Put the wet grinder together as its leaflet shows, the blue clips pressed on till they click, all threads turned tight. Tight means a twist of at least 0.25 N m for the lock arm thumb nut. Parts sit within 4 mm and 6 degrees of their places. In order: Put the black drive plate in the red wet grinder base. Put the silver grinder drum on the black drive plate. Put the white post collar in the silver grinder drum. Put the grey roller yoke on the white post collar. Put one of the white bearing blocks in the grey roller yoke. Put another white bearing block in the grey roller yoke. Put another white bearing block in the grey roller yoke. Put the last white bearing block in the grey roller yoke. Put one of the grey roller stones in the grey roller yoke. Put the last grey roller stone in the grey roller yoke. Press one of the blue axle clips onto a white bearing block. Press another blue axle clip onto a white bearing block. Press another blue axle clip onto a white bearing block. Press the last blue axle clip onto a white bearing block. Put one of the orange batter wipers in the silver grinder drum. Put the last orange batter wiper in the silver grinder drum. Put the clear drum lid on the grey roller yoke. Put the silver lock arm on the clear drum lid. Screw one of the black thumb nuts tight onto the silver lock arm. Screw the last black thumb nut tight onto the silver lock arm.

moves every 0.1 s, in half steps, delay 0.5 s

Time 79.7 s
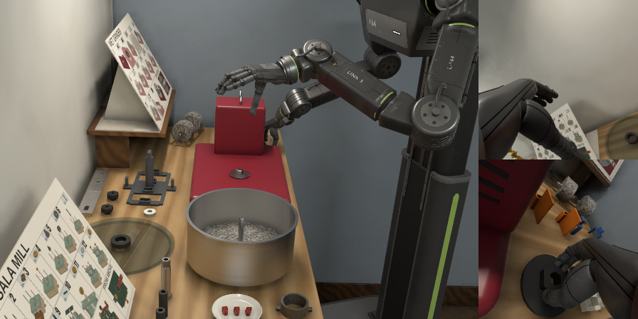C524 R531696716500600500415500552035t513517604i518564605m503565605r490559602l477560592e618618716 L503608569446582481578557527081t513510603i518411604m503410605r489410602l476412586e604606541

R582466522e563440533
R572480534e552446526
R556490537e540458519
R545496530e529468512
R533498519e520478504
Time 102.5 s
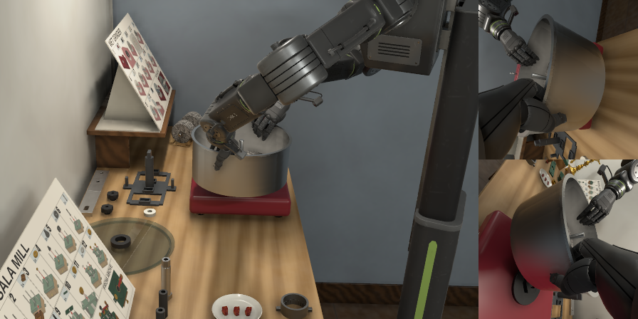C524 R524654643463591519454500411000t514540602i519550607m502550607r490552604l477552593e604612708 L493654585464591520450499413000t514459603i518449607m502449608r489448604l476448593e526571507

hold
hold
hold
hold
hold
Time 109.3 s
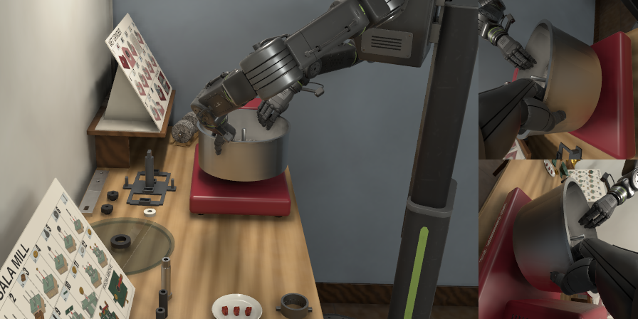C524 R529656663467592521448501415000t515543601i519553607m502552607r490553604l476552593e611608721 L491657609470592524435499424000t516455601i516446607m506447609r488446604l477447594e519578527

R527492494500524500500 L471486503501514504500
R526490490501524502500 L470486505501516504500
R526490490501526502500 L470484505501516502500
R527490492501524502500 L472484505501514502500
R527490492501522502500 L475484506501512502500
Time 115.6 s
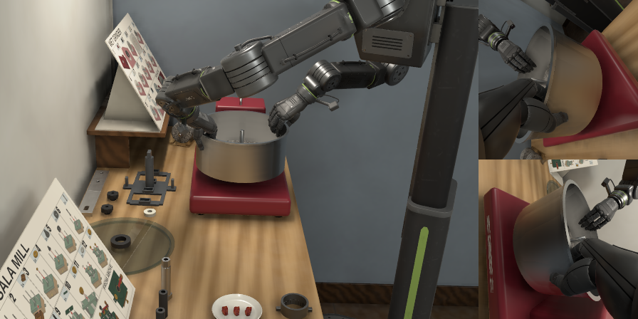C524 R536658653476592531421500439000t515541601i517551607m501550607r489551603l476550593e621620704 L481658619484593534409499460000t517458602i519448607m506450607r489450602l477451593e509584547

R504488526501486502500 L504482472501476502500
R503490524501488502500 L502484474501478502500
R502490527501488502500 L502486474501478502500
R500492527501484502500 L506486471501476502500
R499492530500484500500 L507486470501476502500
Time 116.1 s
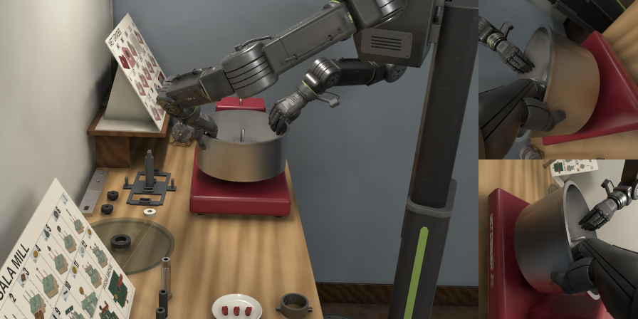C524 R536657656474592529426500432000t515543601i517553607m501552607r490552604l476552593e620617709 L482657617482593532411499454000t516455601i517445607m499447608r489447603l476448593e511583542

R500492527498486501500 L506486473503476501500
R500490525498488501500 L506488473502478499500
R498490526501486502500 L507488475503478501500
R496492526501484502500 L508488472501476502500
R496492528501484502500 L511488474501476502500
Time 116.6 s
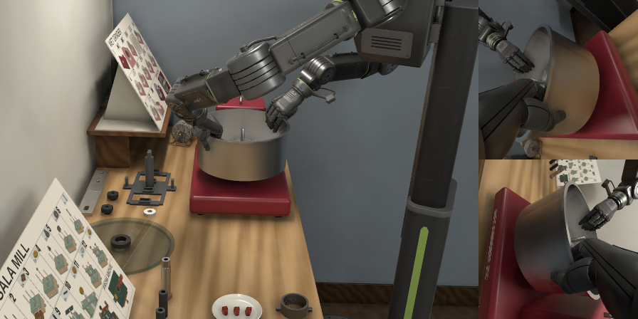C524 R534657659471592526434500424000t515544601i517553607m501552607r490552604l476552593e617613716 L485657614478593530417498444000t516455601i517445607m499447608r489447603l476448593e514582536

R496490526501486502500 L511486474501476502500
R496490526501488502500 L509486476503478501500
R496490526501488502500 L509486476503478501500e511480474
R494492527501486502500 L511488476501476502500
R492492528501486502500 L513488475500476500500
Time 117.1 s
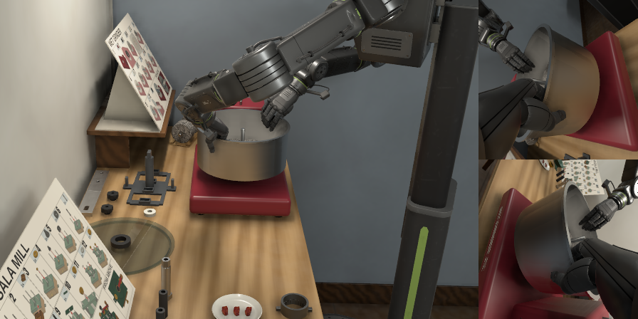C524 R530657662467592521446500416000t515544601i517553607m501552607r490552604l476552593e613608721 L488657610474593526426498432000t516455601i517445607m499447608r489447603l476448593e517580530

R491490526501488502500 L512488477500478500500
R497490524498492501500 L506488479503482501500
L503488482
hold
hold
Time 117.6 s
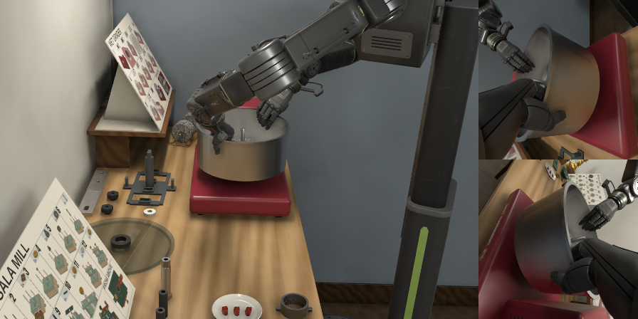C524 R527657665465592517457500410000t515544601i517553607m501552607r490553604l476552593e608604726 L492657608470593523436498424000t516455601i517445607m499447608r489447603l476448593e519578526

R509490514501504502500
L493488485
hold
hold
R509494514 L493490485
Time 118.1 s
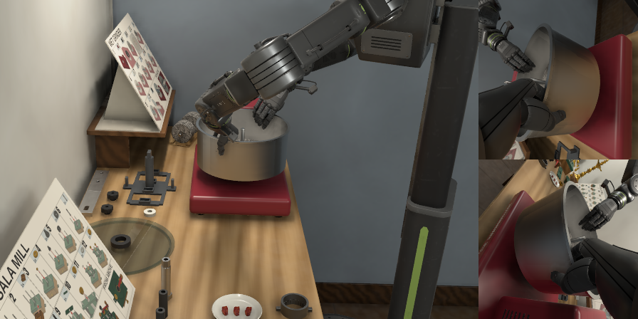C524 R526657666464592514462500408000t515544601i517553607m501552607r490553604l476552593e606602727 L494657607469593522440499420000t516455601i517445607m499447608r489447603l476448593e520577524

R507498515 L491494486499496503500
R506504513499504503500 L491496484
R506506513 L491498484
R506506513 L491500484
R509506514 L493502485
R509512514 L493508485
R502498499500500500500 L503498501500500500500
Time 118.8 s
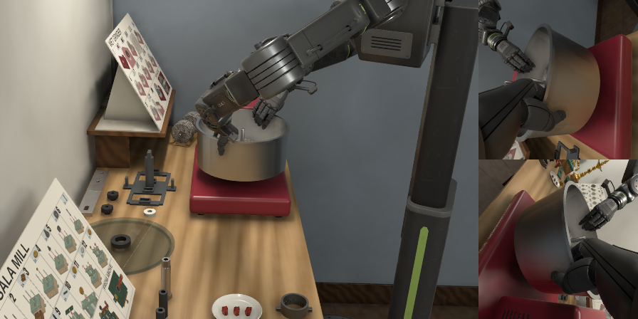C524 R525657666464592515462500407000t515544601i517553607m501552607r490553604l476552593e606603727 L494657607469593521440498420000t516454601i517445607m499447608r489447603l476448593e520577524

hold
hold
Rt503522485i499476489m503486494r500494498l501494498 Lt502475483i499524490m504515493r501505498l501504499
hold
hold
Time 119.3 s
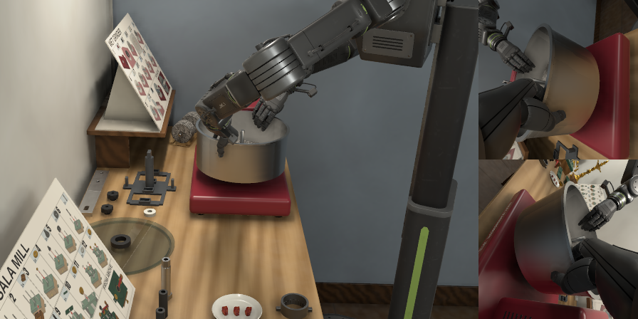C524 R525658665462592514463499407000t514543601i517553607m501552607r490552604l476552593e606603726 L494658607468592521440498420000t516455601i517446607m500448608r489448603l476449593e520578525

R504498507 L498496494
R505496511t502524484i498477490m500488494l500496499 L498494492
R506494513 L497490490
L496490489t500473482r500503499l498503499
hold
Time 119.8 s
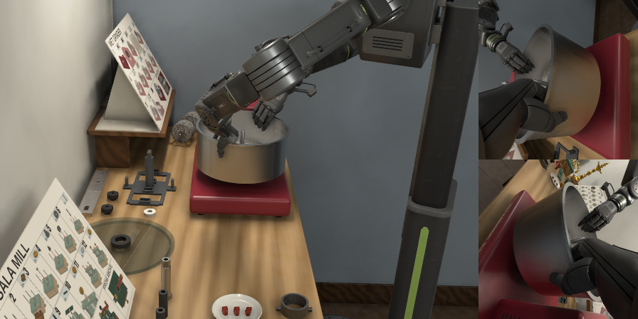C524 R525658665463592514463499407000t516541601i518550607m504549607r489550603l477549593e605603726 L494658608469593522439498421000t517457602i520448607m502450607r489450602l478451592e520578525

R504498501500500500500t502521487i499475489m500485493r501492497l501494498 L504498501500500500500t500475484i495525489m502516492r501505498l499505499
hold
hold
R503498503t502523485i500477489m499487493r501494498l500496499
Lt500473482i496523490m504513494r500503499
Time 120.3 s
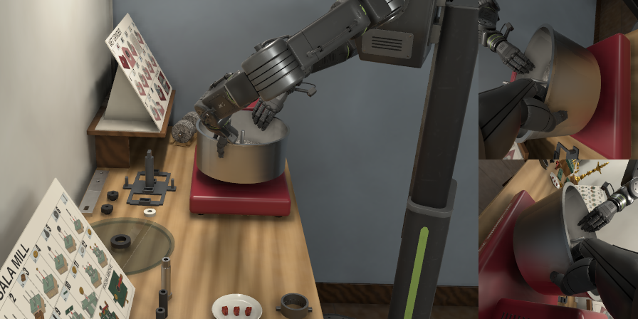C524 R525658665463592513463499407000t516542601i518552607m504551607r489551603l477551593e605603727 L493658607469593522439498421000t518456602i521446607m502449608r489449603l477450593e520578525

hold
hold
R508498512 L497496490
R513498521 L492494482
R514492523 L490488480
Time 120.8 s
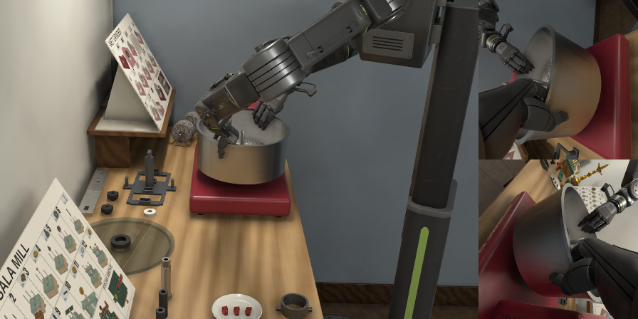C524 R525658664463592513464499407000t515541602i516550607m503549606r489549603l477549592e605603727 L494658608469593522438498421000t518458603i520448607m501451607r490451602l477452592e520578525

R515484521500506500500 L488482483501500502500t500475483i499525489m500516492r501505498l500505498
R519482513500510500500t502520487i500474489r501491497 L486480488499504503500
R525480505501518502500 L479480492498510501500
R530482501501520502500 L475480493498514501500
R531486499501522502500 L474484496501516502500
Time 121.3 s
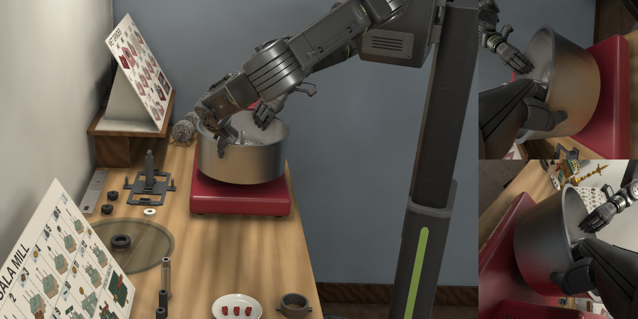C524 R525658665463592512465498406000t515544600i516553607m502552607r489552604l476552593e606602727 L493658607470593523438499422000t517455601i517445607m505447608r489448603l477449593e520578525

R527488500501520502500 L474486496501514502500
R525490499499520503500 L474486496501512502500
R525490499499520503500 L474486496501512502500
R528492495499522503500 L472488498501514502500
R528490495501522502500 L472488498501514502500
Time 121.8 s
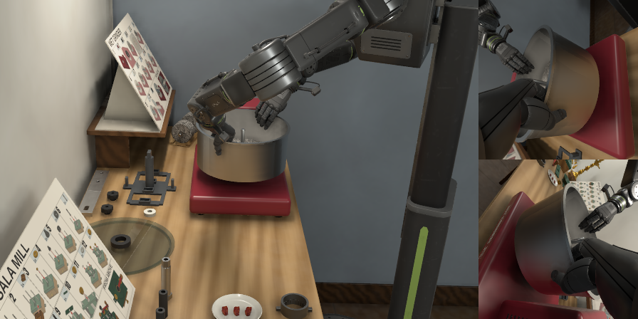C524 R529656664465592517456499410000t515545600i517554607m502553607r489553604l476553593e609605726 L491657608473593525430498429000t517454601i517444607m507446608r490447603l477449593e519579527

R525490499501518504500 L476488497501510502500
L481486493501506502500
hold
R514490510499506503500
hold
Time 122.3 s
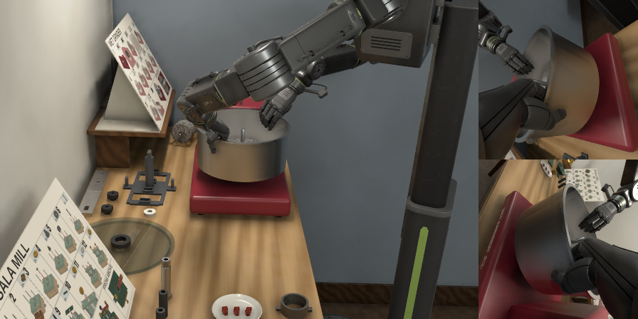C524 R531656661467592520446499416000t515545600i517554607m502553607r489553604l476553593e613609721 L487657610475593528423499437000t517454601i517444607m507446608r490447603l477449593e516581531

hold
hold
R512492511 L489488487
R512498511 L488490487499496503500
R511502513497502505500
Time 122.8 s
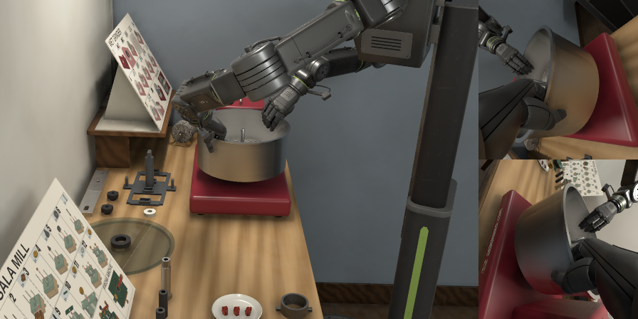C524 R532656660468592522442499419000t515545600i517554607m502553608r489553604l476553593e615610719 L486657611477593529420499440000t517454601i517444607m507446608r490447603l477449593e515581533

R511504513 L488492489497496505500
R512506513 L488494489
R512506511 L488498489
R514508510 L489500487
R512512511 L489506487
R503498501500500500500 L504498501500500500500
L503496501
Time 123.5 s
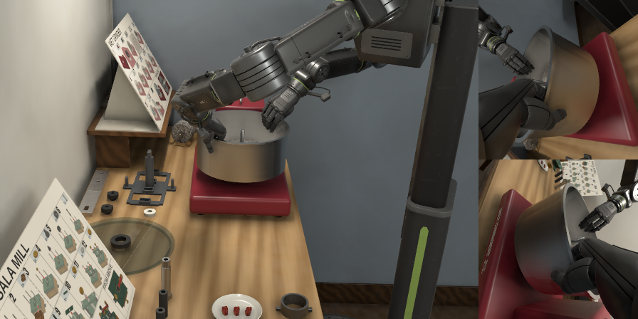C524 R532658661467592521442498418000t515545600i517554607m502553607r489553604l476553593e615610719 L486657612476593528420497440000t517454601i517444607m507446608r490447603l477449593e515581534

hold
R505498503 L499496498r500504498l501504499
Rt502521486m502486494r501493497
hold
R506496505 L499494496
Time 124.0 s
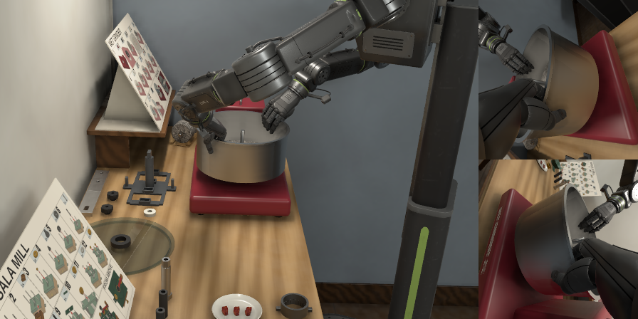C524 R532658660466592520443497418000t515544600i516553607m502552607r489552604l476552593e615611719 L486658612475593528420496440000t517455601i517446607m507448608r490448603l476450592e515582534

R508494506 L498492494
R509494508 L496490495
L496490493
R508494506
Lm497516492r501503499l499503499
L498492492t500477484m497517492r501504499l500504499
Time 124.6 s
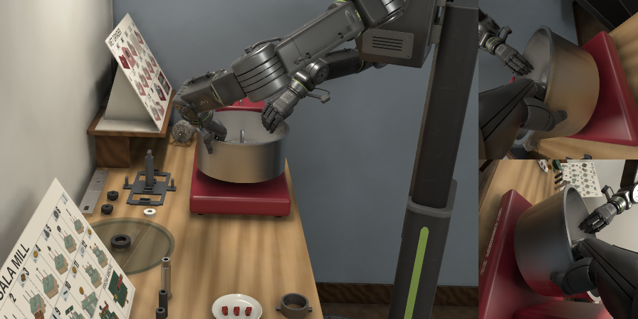C524 R532658660466592520443497418000t515543601i517552607m502550607r490551603l476550593e615611719 L486658612476593528419497441000t517456601i517446607m507449608r489449602l477451592e515582534

R510494505
L500492494
R511494507 L499490496
R511494509
R509494510 L497492499
R507494510 L495492497
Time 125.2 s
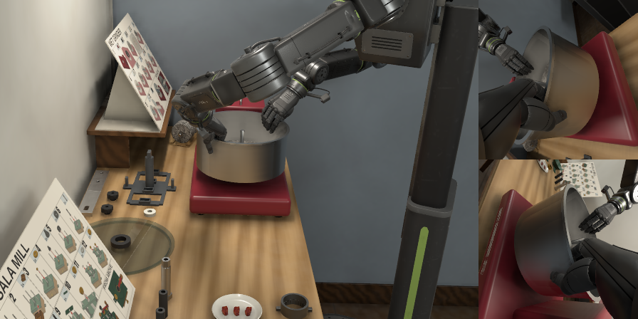C524 R532658660467592520443497418000t515543601i517552607m502551607r490551603l476551593e615610719 L486658612476593528419497441000t516455601i517446607m502448608r490448602l476450592e515582534

R505494509
R504494507 L492492496
R504494505 L492492494
R505496503 L493492492
R507496502 L495492491
L497492490
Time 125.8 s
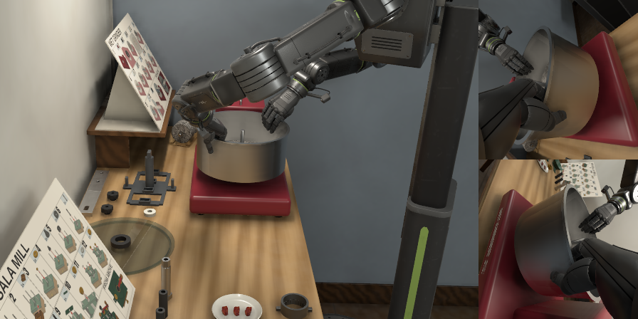C524 R532658660467592520443497418000t516543600i517552607m502551607r490551603l476551593e615610720 L487658612476593528419497441000t516455601i516446607m502449608r490449602l476450593e515582534

R509496503 L500492492
R512496505
R511496507 L499492496
hold
R509498508 L496496495
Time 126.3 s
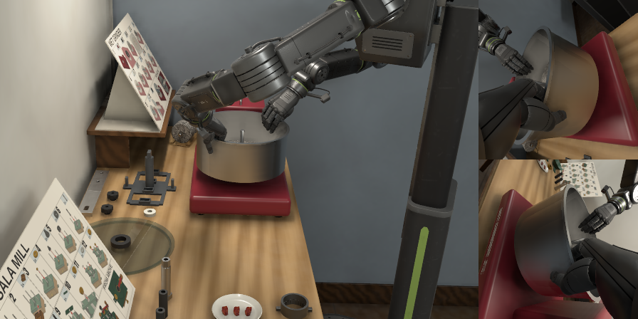C524 R532658660467592520443497418000t516543601i517552607m502551607r490551603l476551593e615611719 L486658612476593528419497441000t516455601i516446607m502448608r490448602l476450593e515582534

R506502506 L496498493
R506506506 L494502494
R506510506 L494508494
R506514506 L494512494
R506518506 L494516494
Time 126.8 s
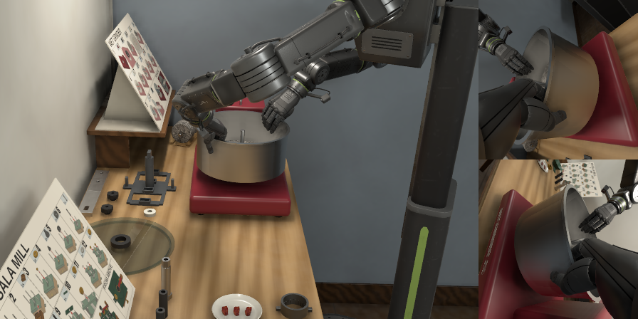C524 R532658660466592520443497418000t516543600i517552607m502551607r490551603l476551593e615610719 L487658612476593528419497441000t516455601i516446607m502449608r490449602l476450593e515582534

R500500500500500500500 L500500500500500500500
hold
hold
hold
hold
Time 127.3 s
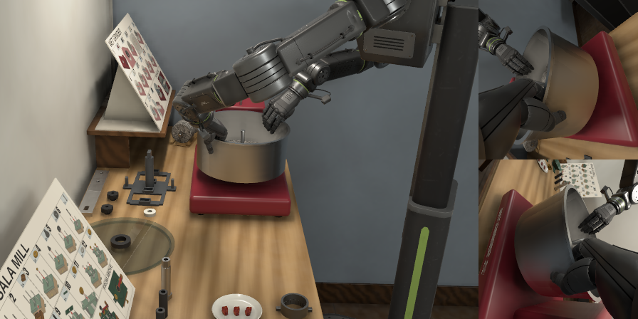C524 R532659660465592520443496418000t515543600i517552607m502550607r490551603l476550593e615610719 L487658612475593529419497441000t515455601i516446607m501449608r490449602l475450592e515583535

hold
R510500512 L491500490
R516498518 L484498484
R518492517 L484490482
R517486515 L484482484
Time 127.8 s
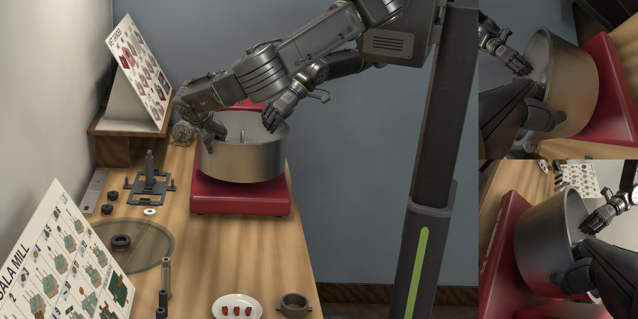C524 R532658660466592520444496417000t515542601i517551607m502549607r490549603l476549592e615611719 L487658612476593529419497442000t516456602i516447607m502450607r490450602l475451592e515583535

R519484509500508500500 L482480489499502503500
R524484503501512502500 L479480492501508502500
R528484495499516503500 L474480496501512502500
R529486493499518503500 L472482498501514502500
R526488496499516503500 L474484498501512502500
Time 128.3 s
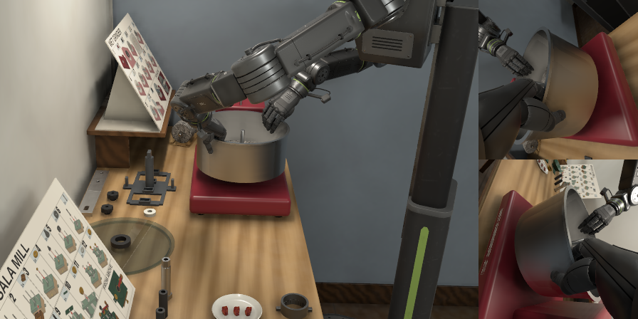C524 R532658661466592520444497417000t516544600i517553607m502552608r489552604l476551593e615610720 L486658612477593529418498442000t516454600i516444607m501447608r490447603l475449593e515583534

R523490499499514503500 L475486495503508501500
hold
hold
hold
hold
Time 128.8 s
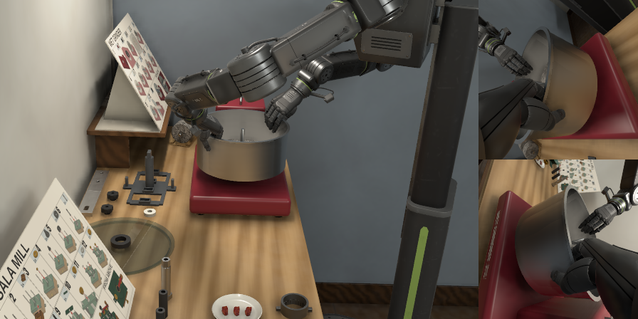C524 R534657658469592523436498424000t516545600i517554607m502552608r489552604l476552593e618613716 L484657614479593530413497451000t516453600i516443607m501446609r490446603l475448593e513583538

R515494508 L488488487501498502500
R514498506499502504500 L489490487
R512502505 L490492488
R511504503497502505500 L493494490501498502500
R509504503 L493496490
R510504505 L493498490
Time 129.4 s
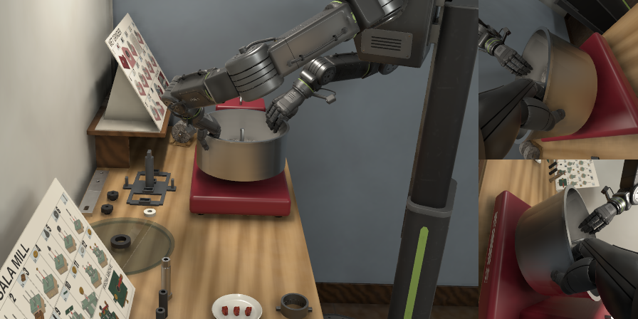C524 R535657658470592524434498425000t516544600i517554607m502552608r489552604l476552593e619614714 L483657615480593531412497452000t516453600i516443607m501446609r490446603l475448593e512584540

R510510505 L493502490
R510514505 L493508492
R502500499500500500500 L502498499500500500500
hold
R501498502
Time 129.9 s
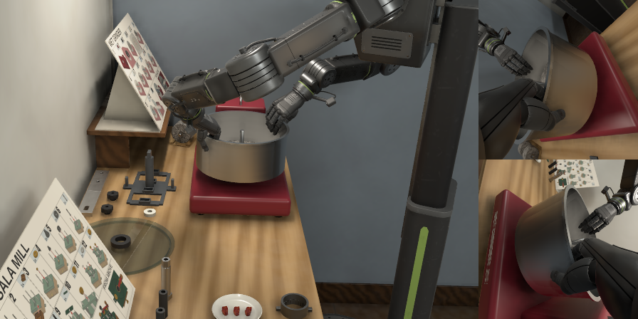C524 R535658657468592523434496425000t516544600i517553607m502551608r489552604l476551593e619615713 L483658615479593531412496453000t516453600i516444607m501447608r490447603l475449593e512584540

hold
L499498498
hold
hold
R506498505 L497496497
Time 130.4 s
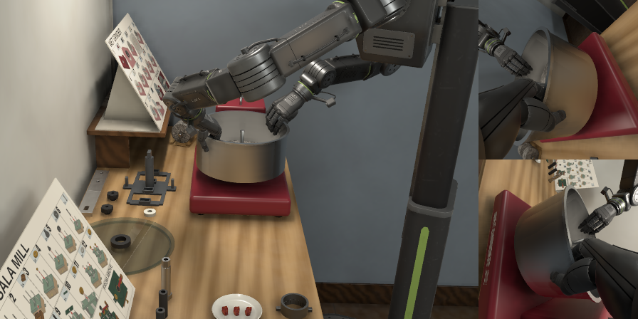C524 R534658657468592523434496425000t516542601i517551607m502550607r490550603l476550592e619615713 L483658615479593531412496453000t516455601i516446607m501449608r490449602l475451592e512584541

R508494506 L494492494
hold
R508494506 L491490492
hold
R504498501500500500500 L504498501500500500500
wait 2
R504498501
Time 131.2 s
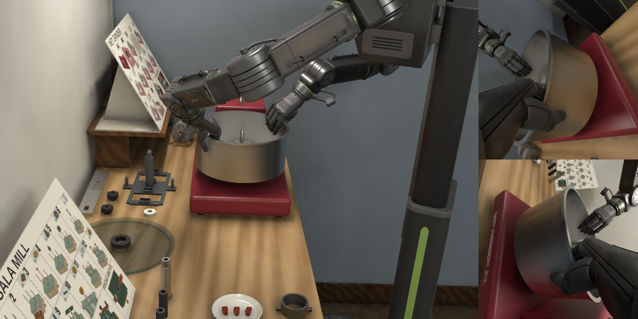C524 R534658657469592523434496425000t516542601i517552607m502550607r490550603l476550593e619615714 L483658615480593531412496454000t516455601i516445607m501448608r490449602l476451592e512584541

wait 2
R513498508 L493498492
R519496515 L487496485
R520490517 L486490483
R518484517501498502500 L488482483499494503500r500505498l502504499
R513482521501492502500 L495480478499488503500
R508482525501486502500 L500480475501482502500
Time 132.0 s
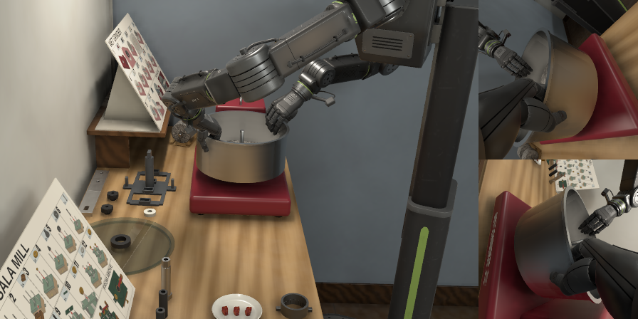C524 R534658657469592523435496424000t516542601i517551607m502549607r490550603l476549592e618614714 L484658615481593531411497454000t516456601i516447607m501450608r490450602l476452592e512585541

R504484526499484503500 L503480470501480502500
R502486527499484503500 L503482470503480501500
R502488527499484503500 L503484470503482501500
R502490527499486503500 L502486472503482501500
R500492527499484503500 L504488472501480502500
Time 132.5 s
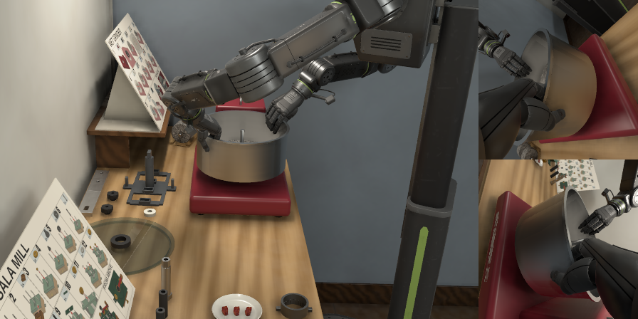C524 R534657659468592522439498421000t516544600i517554607m502552608r490552604l476551593e618613717 L484657614479593529414496450000t516453600i516443607m501447609r489447603l476449593e513584538

R498492528499484504500 L506488471500480500500
R498490528497484505500 L506488473502482499500
R501490525 L503488476502484499500
R507490521497494503500 L500488479
hold
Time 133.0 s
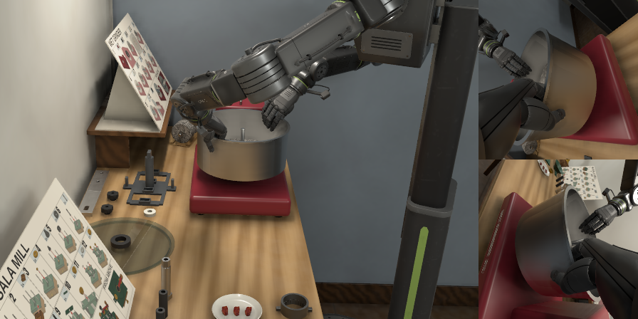C524 R531657661467592518447498415000t516545600i517554607m502552608r490552604l476551593e613608722 L487657611476593527419496441000t516453600i516443607m501446609r489447603l476449593e516582533

hold
hold
hold
R511494513 L489488485
R510496512 L489490487
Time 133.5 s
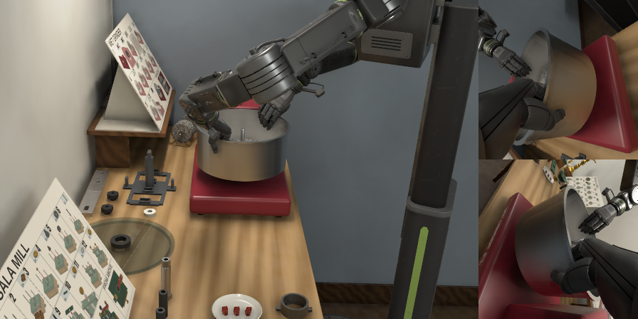C524 R529656663465592515454497411000t516545600i517554607m502552608r490552604l476552593e611605725 L489657609474593525425496434000t516452600i516443607m501446609r489447603l476449593e518581529

R507500510 L489494487501498502500
R507502508497500505500 L490494488
R507504508 L493496490501498502500
R509504508 L493498490
R509508508 L495502489
R509512510 L493508490
R502500499500500500500 L502498499500500500500
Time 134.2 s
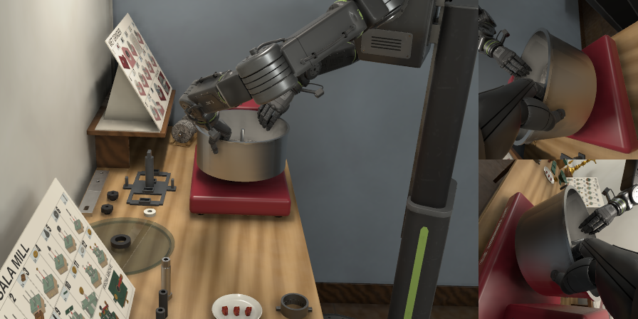C524 R529658663465592515455497411000t516544600i517554607m502552608r490552604l476552593e610605725 L489657609474593524425496434000t516453600i516443607m501447609r489447603l476449593e518581530

L500498500
R501498502 L500498500
hold
Lt501477484i500526489m503516492r500503499l501503499
hold
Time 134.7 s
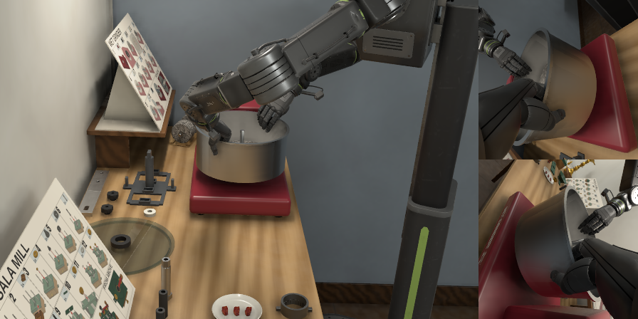C524 R529658663463592514455496411000t516544600i517553607m502551607r490551603l476551593e610606724 L489658609473593525425496434000t516453600i516444607m501447608r489448602l476450593e518582530

hold
R506498506 L498496494
R509496508 L497494490
R509494510 L495492489
R507494508
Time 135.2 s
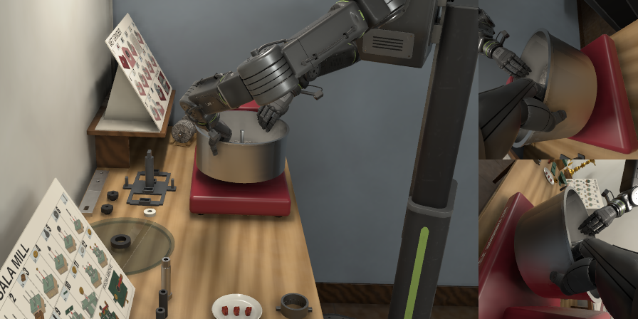C524 R528658663464592514455496411000t516542601i517551607m502550607r490550603l476549592e609606724 L489658610474593524424496435000t517455601i517446607m503449608r489450602l476452592e518582530

R504498499500500500500 L504498501500500500500t499478485m499517492r501504498
hold
hold
Lm501515492r500502499
hold
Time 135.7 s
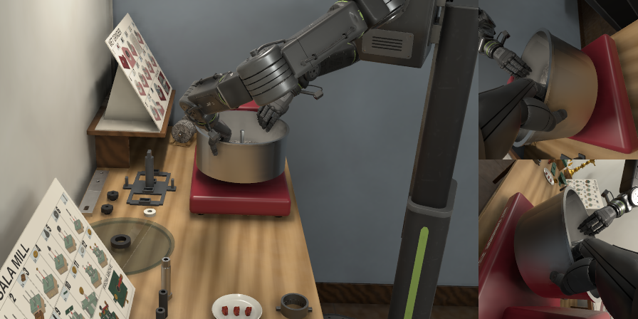C524 R528658663464592514456496411000t516543600i517552607m502550607r490550603l476550593e610605725 L489658610474593525424496435000t518454601i519445607m505448608r489449602l477451592e518582530

hold
R512498511 L495496489
R519498519 L490496480
R519490521 L487490479t499475483m498515493r500501500
R520484517501506502500 L486484481499502503500t499478485i497527489m498517492r500503499
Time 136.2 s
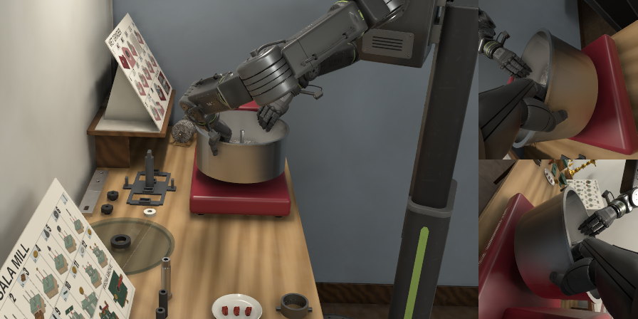C524 R528658662464592514456496410000t516542601i517551607m502549607r490549603l476549592e609605725 L489658610474593525424496435000t518456601i519447607m505450607r490450601l477453592e518582530

R526482509501512502500 L481482487499508503500
R530482501499516503500 L475480493499514503500
R533484498499518503500 L472480496501516502500
R530488497499520503500 L470482497501516502500
R529490497497518503500 L470486497501516502500
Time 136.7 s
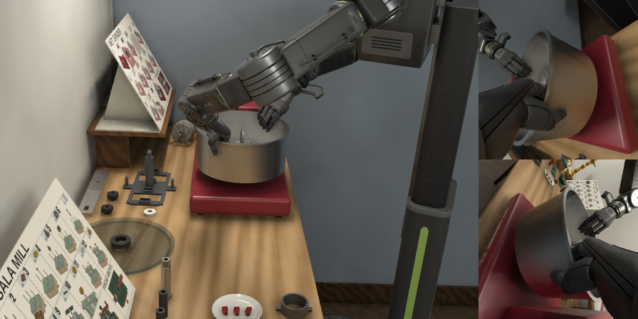C524 R529658663464592514456497410000t516544600i517554607m502551608r490552604l476551593e610605725 L489657609475593526423497436000t518452600i519443608m503447609r489447602l476450593e518582530

R528490495497518503500 L470486499500516500500
R530492495497518505500 L471486501502516499500
R531490492499520504500 L469486501503518501500
R529490493499520504500 L471486501503516501500
R529490493497518505500 L473486500503516501500
